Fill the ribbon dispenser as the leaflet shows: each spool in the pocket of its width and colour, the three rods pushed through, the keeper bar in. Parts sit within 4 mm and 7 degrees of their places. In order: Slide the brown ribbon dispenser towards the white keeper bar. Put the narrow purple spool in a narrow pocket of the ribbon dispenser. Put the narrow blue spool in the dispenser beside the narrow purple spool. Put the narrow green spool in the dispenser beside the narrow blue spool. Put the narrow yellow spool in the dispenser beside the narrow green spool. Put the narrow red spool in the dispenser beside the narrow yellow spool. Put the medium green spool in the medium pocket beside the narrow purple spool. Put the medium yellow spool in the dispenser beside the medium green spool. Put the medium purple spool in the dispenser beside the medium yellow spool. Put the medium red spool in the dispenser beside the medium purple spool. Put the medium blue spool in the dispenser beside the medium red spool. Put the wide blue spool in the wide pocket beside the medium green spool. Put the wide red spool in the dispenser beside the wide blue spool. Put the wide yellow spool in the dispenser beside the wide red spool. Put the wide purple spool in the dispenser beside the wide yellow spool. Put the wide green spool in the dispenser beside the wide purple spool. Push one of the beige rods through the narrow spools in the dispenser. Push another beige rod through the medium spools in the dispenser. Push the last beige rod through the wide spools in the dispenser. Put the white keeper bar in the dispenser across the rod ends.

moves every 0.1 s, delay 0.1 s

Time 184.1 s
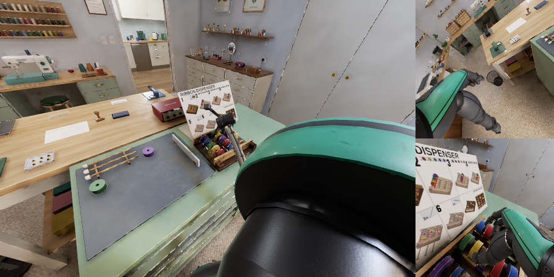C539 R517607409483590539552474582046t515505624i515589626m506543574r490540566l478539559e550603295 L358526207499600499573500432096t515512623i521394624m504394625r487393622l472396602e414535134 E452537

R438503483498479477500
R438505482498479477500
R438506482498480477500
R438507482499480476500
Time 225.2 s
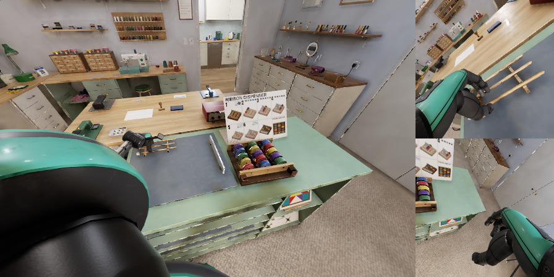C540 R625550291500600500559500581046t515505624i515589626m507544574r490540566l478539560e607495180 L420636393496599517523517404023t515472625i524434626m506434625r490460566l479461560e408586274 E536538

L502511498
L502507497
L502503497
hold
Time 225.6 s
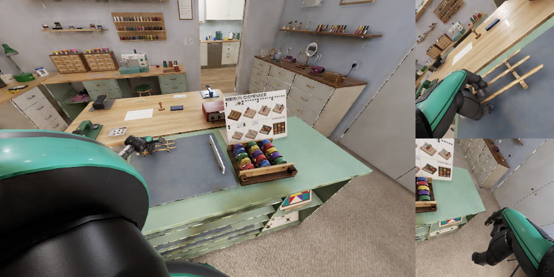C540 R625550291500600500559500581046t515505624i515589626m507544574r490540566l478539560e607495180 L420640393496598517523517404023t515472625i524434626m506434625r490460566l479461560e409587274 E536538

hold
Lt500493500i500506500m500505500
hold
Li500506500m500505500
Lt500494500i500506500m500505500
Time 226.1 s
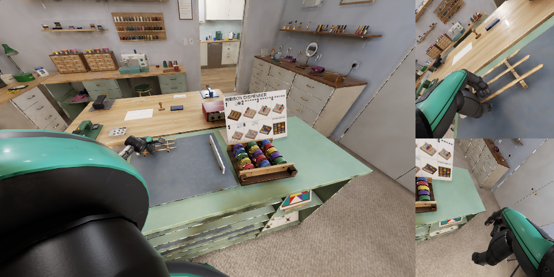C540 R625550291500600500559500581046t515505624i515589626m507544574r490540566l478539560e607495180 L420640393496598517523517404012t515466625i524440626m506439625r490460566l479461560e409587274 E536538

Lt500495500i500506500m500505500
Lt500495500i500506500m500505500
Lt500500499i500507500m500505500
Lt500498499i500503499m500501500
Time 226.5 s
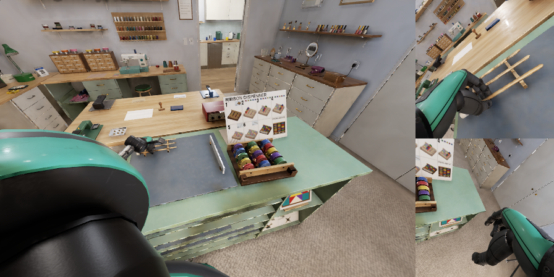C540 R625550291500600500559500581046t515505624i515589626m507544574r490540566l478539560e607495180 L420640393496598517523517404005t515464625i524444627m506444626r490460566l479461560e409587274 E536538

Lt500492498i499504498m500502499r500500499l500500499
Li498503498r500500497l500500497
Lt501492498i499501498m500501499
Lr500500497
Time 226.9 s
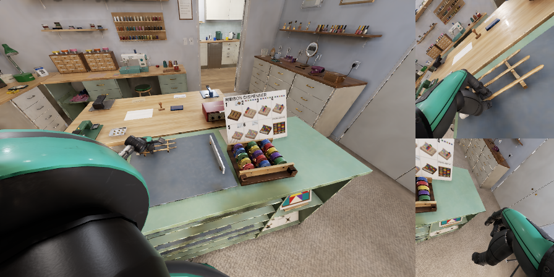C540 R625550291500600500559500581046t515505624i515589626m507544574r490540566l478539560e607495180 L420640393496598517523517404004t515464625i524446627m506444625r490460564l478461557e409587274 E536538

Lr500499498l501499498
hold
hold
L501491498i499505499r500500498l500500499e498492516
